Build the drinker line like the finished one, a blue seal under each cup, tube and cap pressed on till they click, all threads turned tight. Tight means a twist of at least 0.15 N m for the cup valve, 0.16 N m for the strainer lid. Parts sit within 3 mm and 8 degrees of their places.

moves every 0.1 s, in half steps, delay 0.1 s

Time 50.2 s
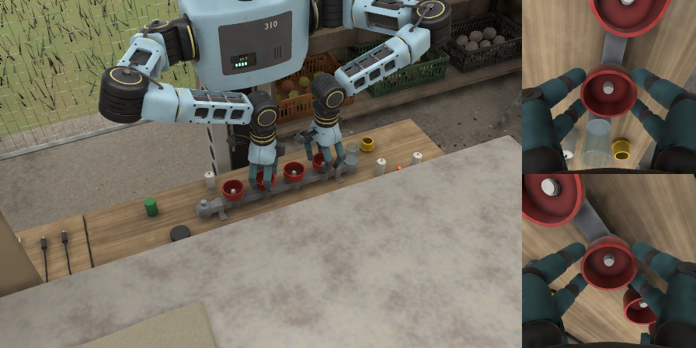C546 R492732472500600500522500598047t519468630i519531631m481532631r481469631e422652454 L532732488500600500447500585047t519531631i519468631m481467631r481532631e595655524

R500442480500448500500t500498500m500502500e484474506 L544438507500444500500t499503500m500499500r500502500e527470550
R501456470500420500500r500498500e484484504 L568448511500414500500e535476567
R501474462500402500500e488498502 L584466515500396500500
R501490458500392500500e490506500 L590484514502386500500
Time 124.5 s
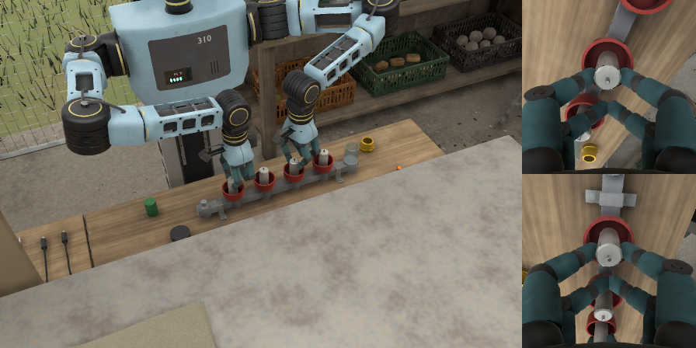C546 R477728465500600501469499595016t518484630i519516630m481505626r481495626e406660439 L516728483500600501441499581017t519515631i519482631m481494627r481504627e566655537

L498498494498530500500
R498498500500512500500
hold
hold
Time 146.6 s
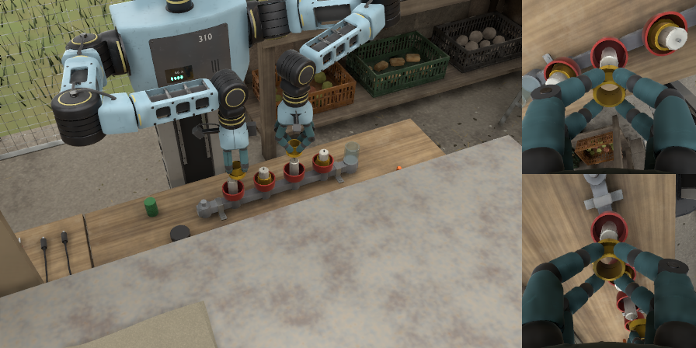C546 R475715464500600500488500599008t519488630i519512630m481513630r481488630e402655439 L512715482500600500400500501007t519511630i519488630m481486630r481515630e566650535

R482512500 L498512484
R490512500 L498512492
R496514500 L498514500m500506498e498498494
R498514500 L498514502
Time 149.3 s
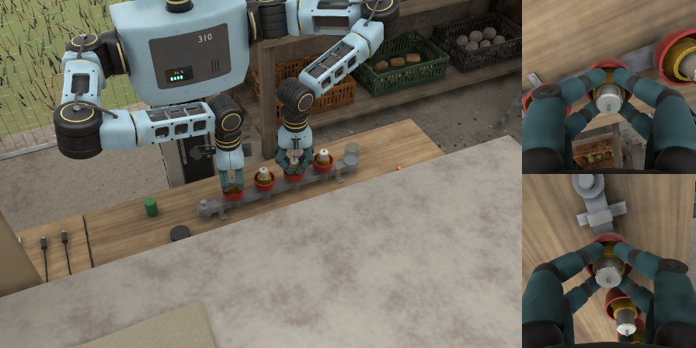C546 R472730464500600500488500599009t519488630i519512630m481513630r481487630e402662438 L512730480500600500400500501006t519511630i519489630m481486630r481515630e565654530

R498494500t500497500i500503500m500503500r500497500 L498494502t499513501i500486501m500489501r500510501
R498480502t500496500i500504500m500504500r500496500 L498480502t499513501i500486501m500488501r500511501
R494462500t500493500i500507500m500507500r500493500e494476500 L502462502i500489501
R476440496t500494501i500508500m500507501r500493500 L518436500500496500500t500503500i500495500
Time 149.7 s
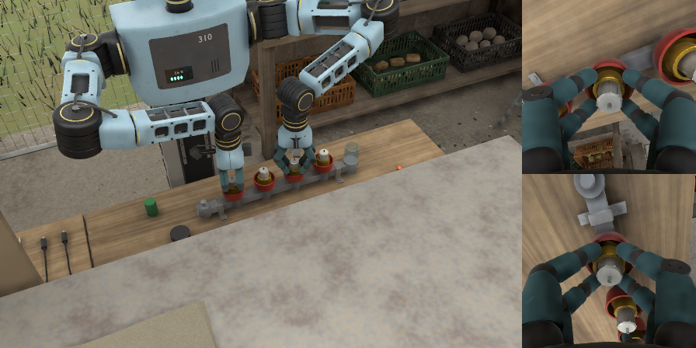C546 R473728464500600500488500599016t519484630i519516630m481517630r481483630e401661438 L512729480500600500400500501031t518524631i519477631m481477631r481523631e565653531

R452428487i500505501m500504501r500496501 L542422499500492500500i500498500
R414446475t500498501 L580434497500488500500e511492566
R381474466 L614460494500482498500e511506572
R363500460 L638484492500480498500e509518570
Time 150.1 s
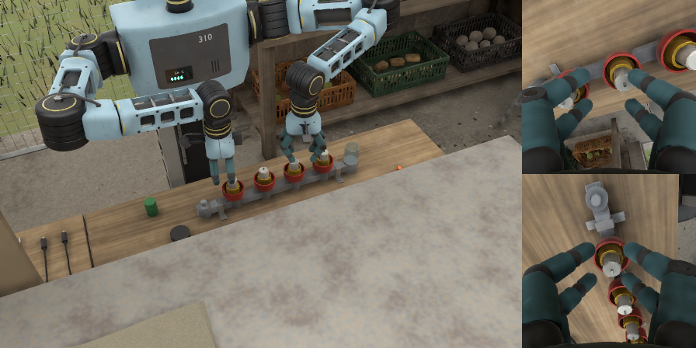C546 R463718461501600499488501599028t519479631i519522631m481522631r481478631e387656438 L521717479499600500400499496036t518526631i519474631m481474631r481526631e567652542

R355512458 L648498491500478498500e507524562
R355520458 L650504493500478498500e503518546
R355522458 L650508493502476498500
R355526454 L650510493502476498500
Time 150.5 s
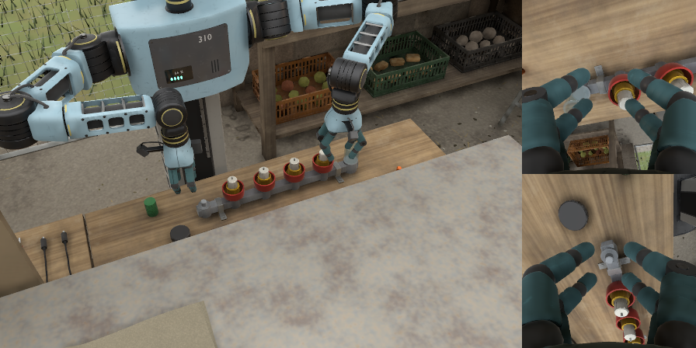C546 R439720454501600500488500599028t519478631i519522631m481522631r481478631e360658445 L547717477499600499401499483036t518526631i519474631m481474631r481526631e568656551

R357528450 L650512493500476498500
R361530450 L648514493500478496500
R365530454 L644516496500480496500
R379526464 L626514496500482496500
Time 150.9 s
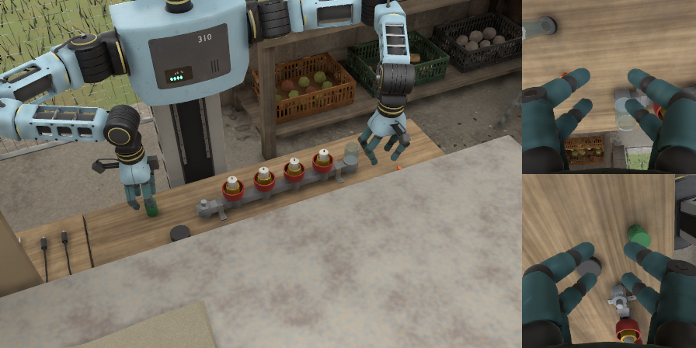C546 R415725446501600500488500599028t519478631i519522631m481522631r481478631e337663462 L572719475499600500405499470036t518526631i519474631m481474631r481526631e568657551

R398522476 L606514496500484496500
R426516487 L576510497500488496500
R452510497 L550508499500492496500
R474506502 L526502500
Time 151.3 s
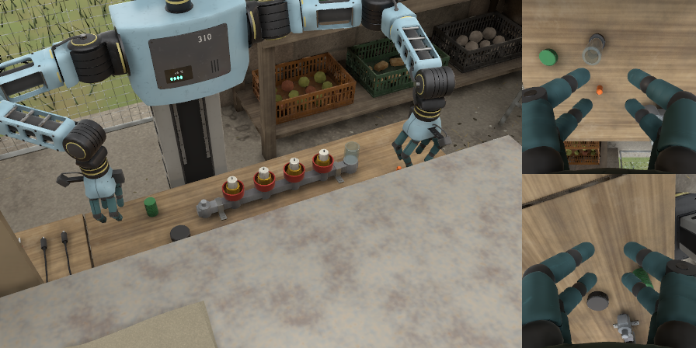C546 R399728441501600500488500599028t519478631i519522631m481522631r481478631e329665474 L589721474499600500408499461036t518526631i519474631m481474631r481526631e568657547

hold
L504500502
hold
hold
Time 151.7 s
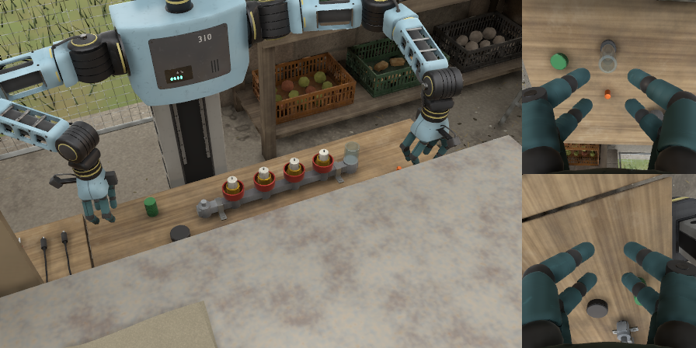C546 R397729442500600500488500599028t519478631i519522631m481522631r481478631e329665476 L592721474500600500408500460036t518526631i519474631m481474631r481526631e568657547

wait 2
L500508500
L500522500
L500546500500500502500
L500566500e500510484
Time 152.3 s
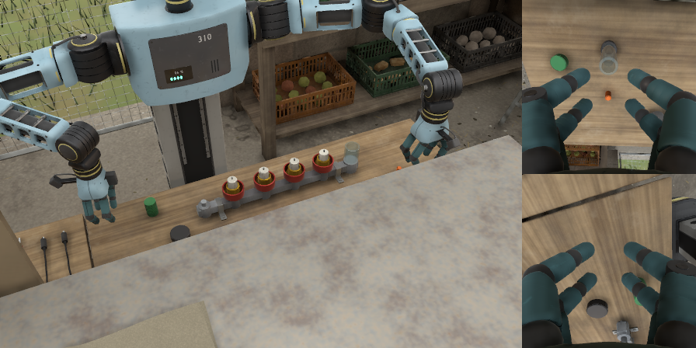C546 R397729442500600500488500599028t519478631i519522631m481522631r481478631e329665476 L592724474500600500408501460036t518526631i519474631m481474631r481526631e568658546

L500580500e500514480
L500582500e498514484
L498574502e500518482
L498562502498500498500e500516486
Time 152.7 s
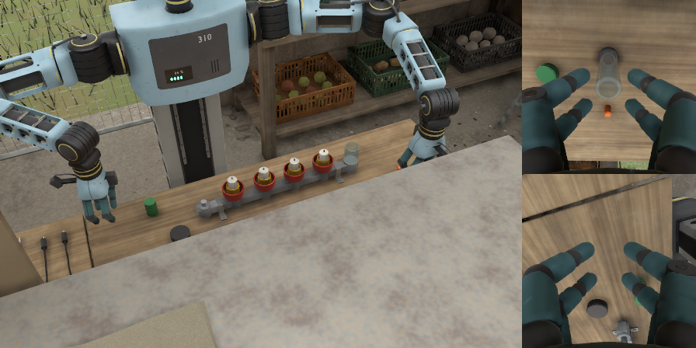C546 R397729442500600500488500599028t519478631i519522631m481522631r481478631e329665476 L592737474499600501408500460036t518526631i519474631m481474631r481526631e568661542

L498544502e500514490
L498528502e500508492
L500514502
hold
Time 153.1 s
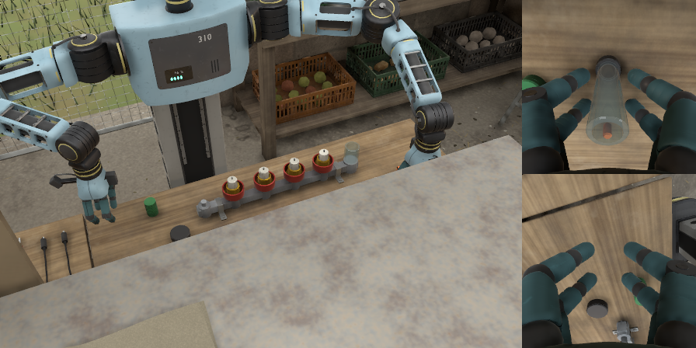C546 R397729442500600500488500599028t519478631i519522631m481522631r481478631e329664476 L592745474500600500408500460036t518526631i519474631m481474631r481526631e568662541

hold
hold
Lt500495500i500505500m500506500r500493500
Lt500489500i500511500m500512500r500488500
Lt500489500i500511500
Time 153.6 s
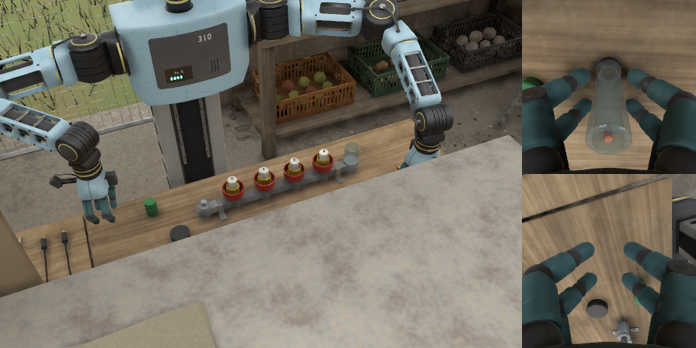C546 R397729442500600500488500599028t519478631i519522631m481522631r481478631e329664476 L592745474500600500408500460031t518523631i519476631m481476631r481523631e568662541

Lt500494498i500509497m500510497r500490496
Lt500486494i500522490m500522490r500477489
Lt500478489i500534481m500531481r500468481
L498496502t500477488i500535480m500528482r500472482
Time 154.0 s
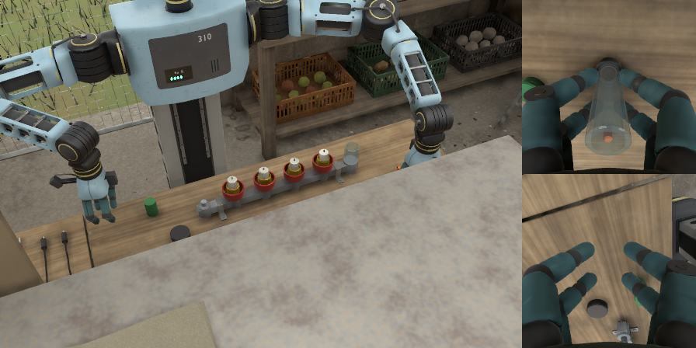C546 R397729442500600500488500599028t519478631i519522631m481522631r481478631e329664476 L592745474500600500408500460016t518516630i519483630m481494627r481505626e568662541

L496482500t500476488i500535479m500525484r500476484
L488464500500498500500
L454448497500496500500
L414438495500492500500
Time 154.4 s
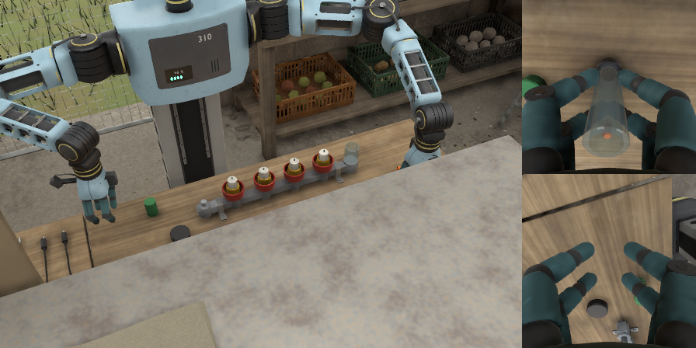C546 R397729442500600500488500599028t519478631i519522631m481522631r481478631e329664476 L591742474500600500408500460015t518515629i519484630m481494627r481504626e568661543

L380438492500490500500
L362442492500488502500
L354448491500488502500e498480498
L352452491500488502500
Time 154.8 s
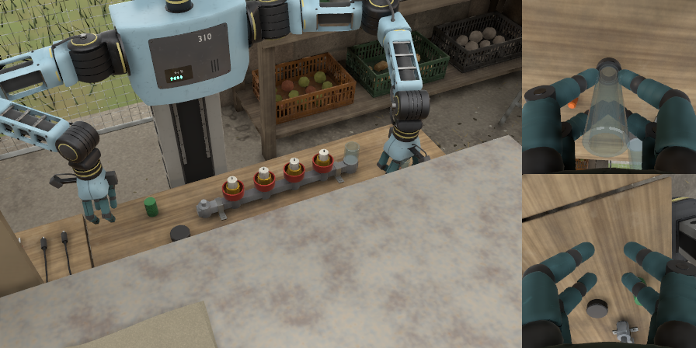C546 R397729442500600500488500599028t519478631i519522631m481522631r481478631e329665476 L571732472501600499411500455015t518515629i519484630m481495627r481504626e568659547

L350456489502488502500
L348460491502488502500
L348462491502488502500
L348464491500488502500e485470432
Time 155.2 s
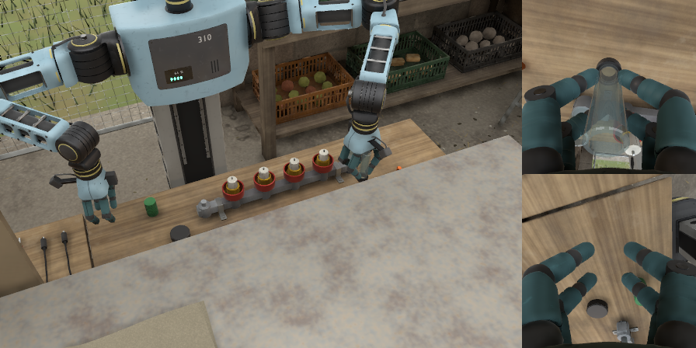C546 R397729442500600500488500599028t519478631i519522631m481522631r481478631e329665476 L546724470501600499414501448015t518515629i519484630m481495627r481504626e567655541

L346468491500488502500e479464422
L346470491500486502500e470462412
L346474491500486502500e460466403
L346476491500486502500e450466397
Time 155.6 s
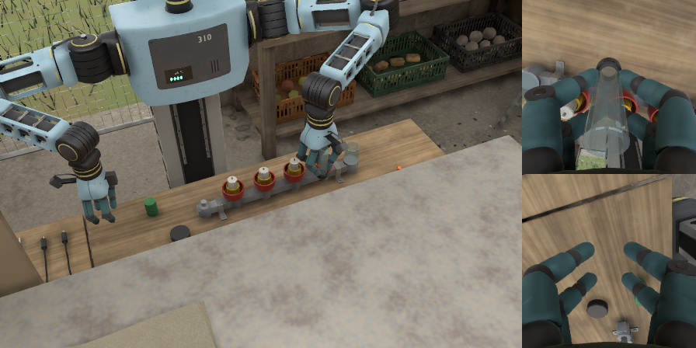C546 R397729442500600500488500599028t519478631i519522631m481522631r481478631e329665476 L519719468501600499419501442015t518515629i519484630m481495627r481504626e563648527

L344478491500488504500e438470393
L342482491500488504500e426472393
L342486491500488504500
R500498502 L344492491500486502500
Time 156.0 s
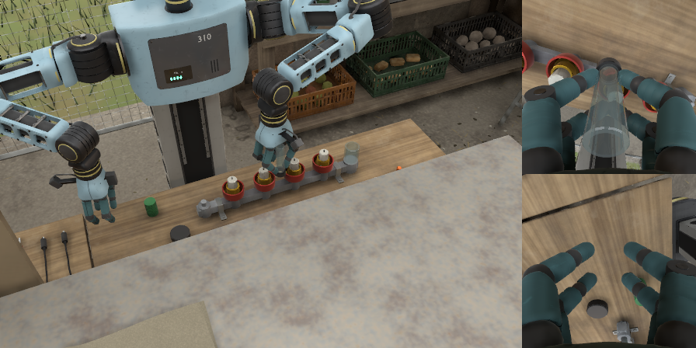C546 R397729442500600500488500599028t519478631i519522631m481522631r481478631e329665476 L493715466501600500423501436015t518515629i519484630m481495627r481504626e551643508

L344498491500486502500
L344506491500488502500
L348522491500488504500
L360538492500488504500
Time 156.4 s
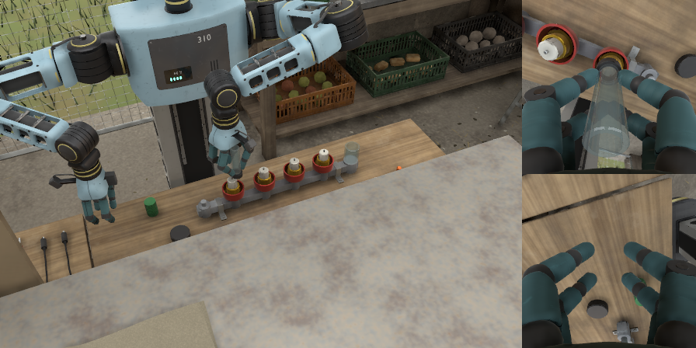C546 R396729442500600500488500599028t519478631i519522631m481522631r481478631e329665476 L466715464502600500428501430015t518515629i519484630m481495627r481504626e531642492

L390556496e401524450
L424564499498494502500e425528465
L458558501
L482544502
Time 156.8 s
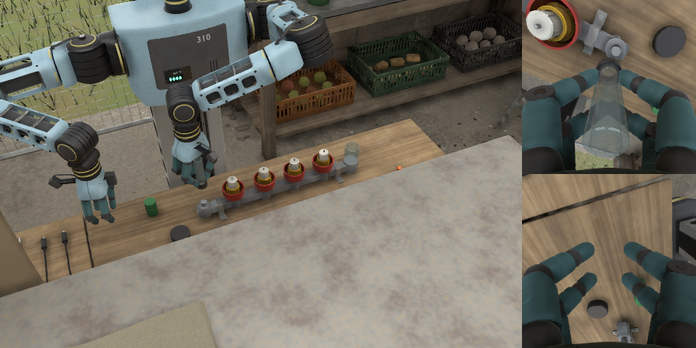C546 R396729442500600500488500599028t519478631i519522631m481522631r481478631e329665475 L448724463501600500432501427015t518515629i519484630m481495627r481504626e517647485

L494526502
hold
hold
hold
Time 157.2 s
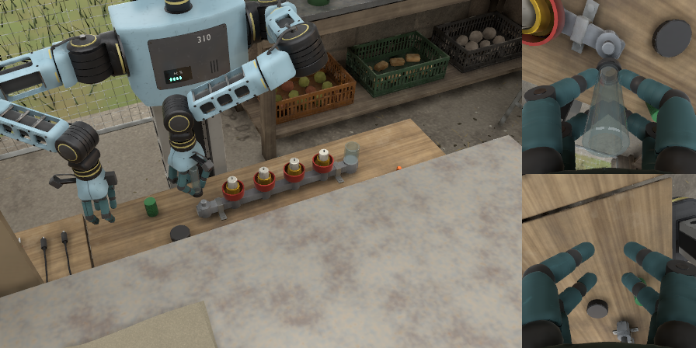C546 R397729442500600500488500599028t519478631i519522631m481522631r481478631e329665475 L447729463501600500432500427015t518515629i519484630m481495627r481504626e516648485

hold
hold
hold
L504498504
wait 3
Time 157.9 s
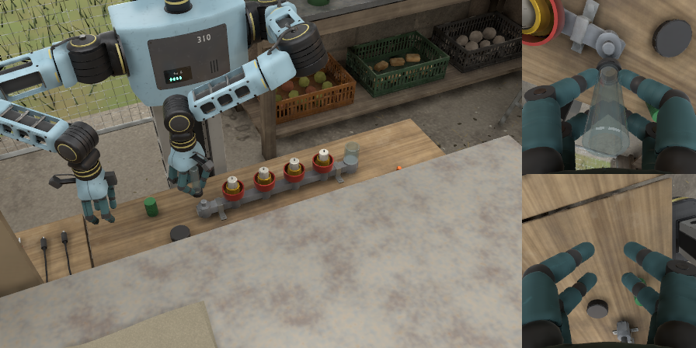C546 R396729442500600500488500599028t519478631i519522631m481522631r481478631e329665476 L447729463500600500432500426015t518515629i519484630m481495627r481504626e516648485

hold
L508502498
L512504492
L518508488
L518510486
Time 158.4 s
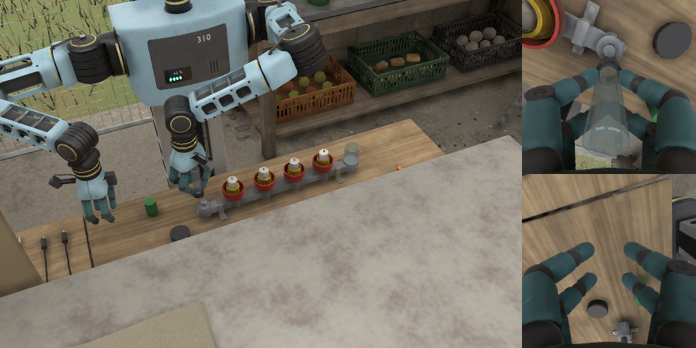C546 R396729442500600500488500599028t519478631i519522631m481522631r481478631e329665476 L448729462500600500432500427015t518515629i519484630m481495627r481504626e517649485

L516508488t501477489i499536478
L510504492
L506504498
L502506502
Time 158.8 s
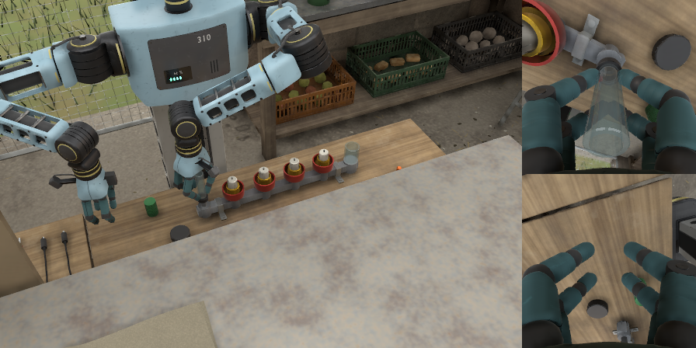C546 R397729442500600500488500599028t519478631i519522631m481522631r481478631e329665476 L451731460500600500432500426015t519515629i519484630m481495627r481504626e518650485

L502510502
L502512502
L502512502
L502510504
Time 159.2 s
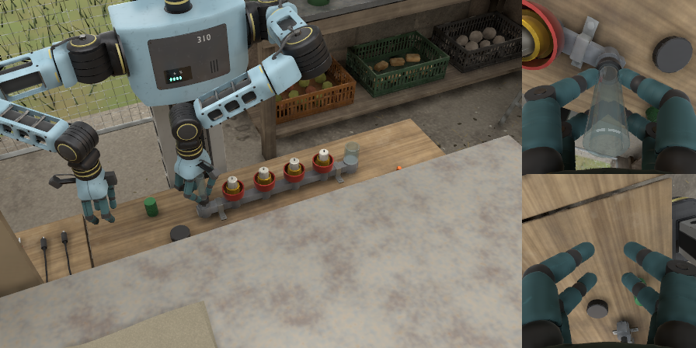C546 R396729442500600500488500599028t519478631i519522631m481522631r481478631e329665476 L451733460500600500432500427015t519515629i519484630m481495627r481504626e518651485

hold
L500504502
hold
hold
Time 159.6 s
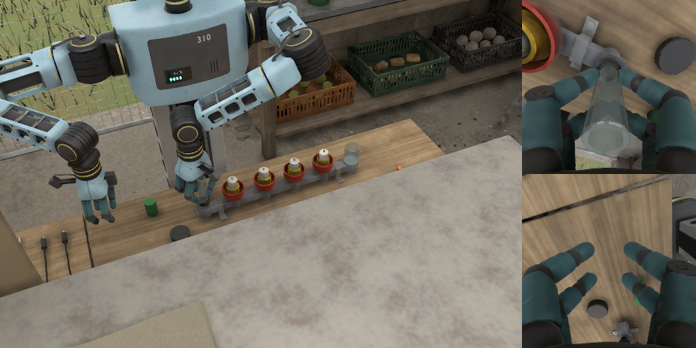C546 R396729442500600500488500599028t519478631i519522631m481522631r481478631e329665476 L451734460500600500432500427015t519515629i519484630m481495627r481504626e518651484

L502498502
Lt500476488i500537476m500526482r500475482
L502502502i500538475m500527481r500473481
L502508502t499475487i500539474m500527480
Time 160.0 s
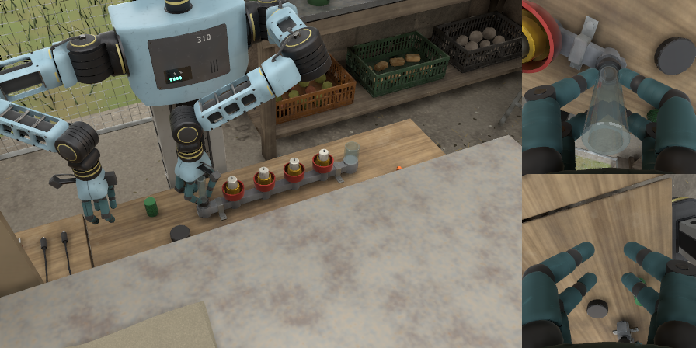C546 R396729442500600500488500599028t519478631i519522631m481522631r481478631e329665476 L451734460500600500432500427015t519515629i519484630m481495627r481504626e518651484

L502516502r500473480
L500520502t500475487
L500522502
L502526502
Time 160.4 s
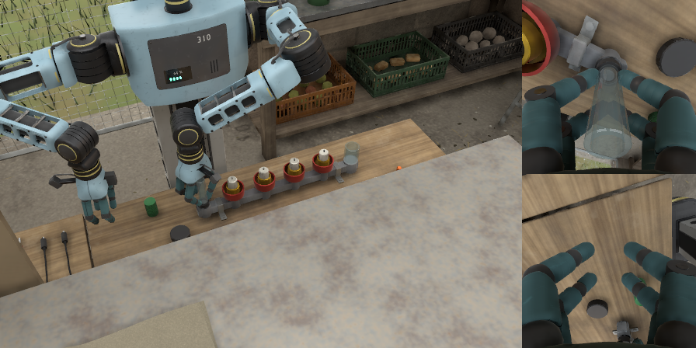C546 R396729442500600500488500599028t519478631i519522631m481522631r481478631e329665475 L451736460501600500432500427014t518515629i519484630m481495627r481504626e517652484

L502528502t500474486m500528479
L502528502t500473485i500540473m500529478r500472478
Li500541472m500530477r500471477
L504522502t500472484i500542470m500531475r500469475
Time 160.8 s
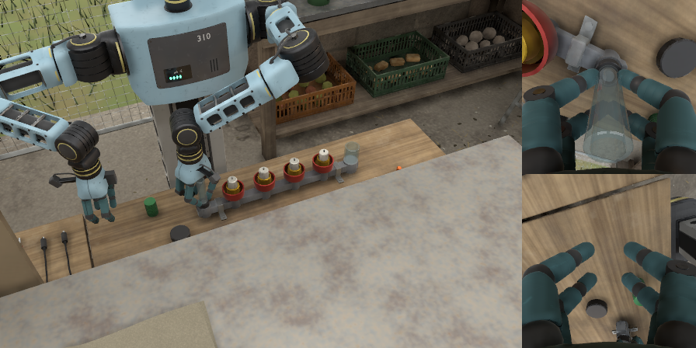C546 R396729442500600500488500599028t519478631i519522631m481522631r481478631e329665475 L451737460501600498432500426014t518514629i519484629m481495627r481504626e516652484

L504514502504500504500t500471483i500544468m500533473r500468473
L504504502t500470482i500544467m500533471r500467472
L502504502m500534471
L502504502
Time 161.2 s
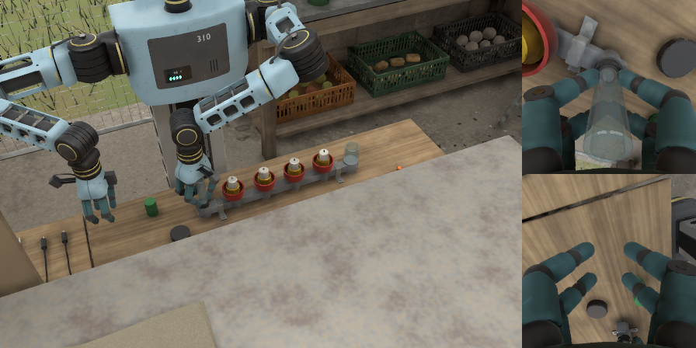C546 R396729442500600500488500599028t519478631i519522631m481522631r481478631e329665475 L451736460501600499432500426014t518514629i519484629m481495627r481504626e517652484

hold
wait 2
L502502502
L502498502
hold
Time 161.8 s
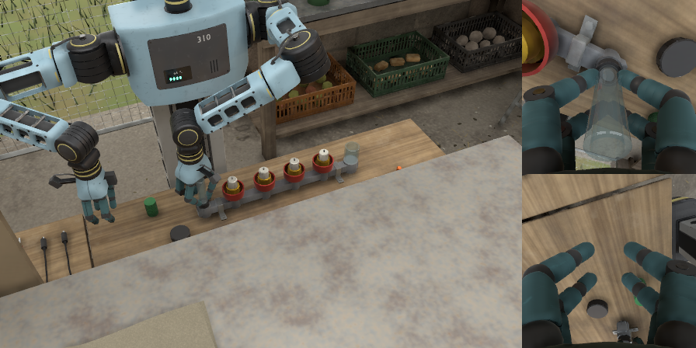C546 R396729442500600500488500599028t519478631i519522631m481522631r481478631e329665475 L451736460500600500432500426014t518514629i519484629m481495627r481504626e517652484

L502496502m500533472
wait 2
Lt500477488i500536478m500527481r500474481
L502496502t500492497i500514495m500510495r500490495
Lt500501500i500499500m500499500r500501500
L502492502t500503500i500497500m500497500r500503500
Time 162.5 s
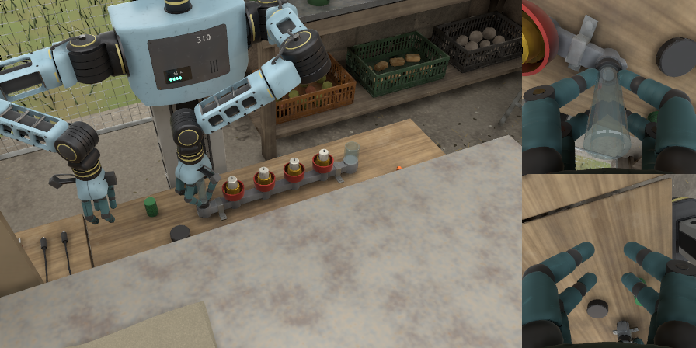C546 R396729442500600500488500599028t519478631i519522631m481522631r481478631e329665475 L451736460500600500432500426016t518515629i519483630m481494627r481505627e518652484

L502478502t500504500i500495500m500496500r500505500
L502456502t500509501i500491500m500487502r500514502
L500420504t501509502i500493501m500485503r500516504
L506390506t501505501i500496501m500487503r500514503
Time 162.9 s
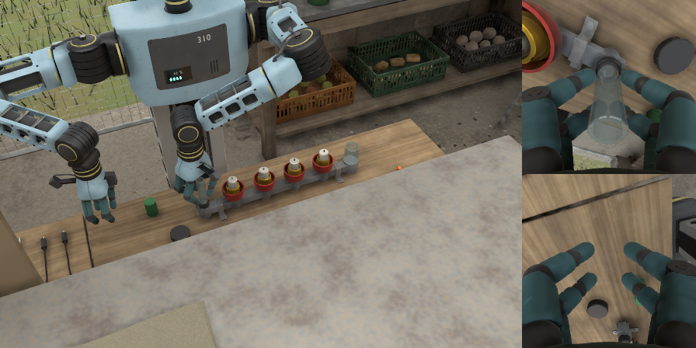C546 R397729442500600500488500599028t519478631i519522631m481522631r481478631e329665476 L451731459500600500432500426030t518523630i519476630m481486629r481514628e519649485

L532384513m500492502r500509502
L566398521
L607432532m500497500
L635464538m500498500e613480574
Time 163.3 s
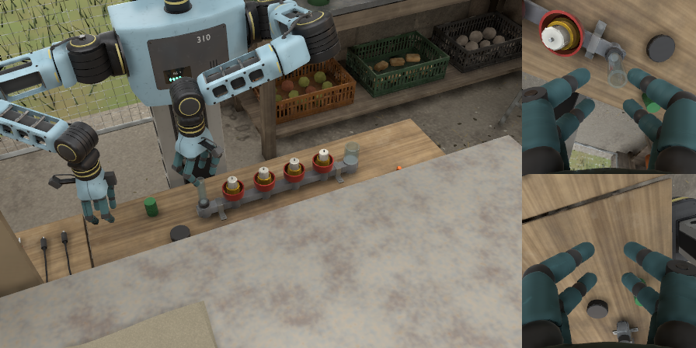C546 R396729442500600500488500599028t519478631i519522631m481522631r481478631e329665476 L457713461500600499432499426035t519525631i519474631m481476631r481525631e530641492

L651488543r500501500e620492590
L655500545
L655506547
L655508547
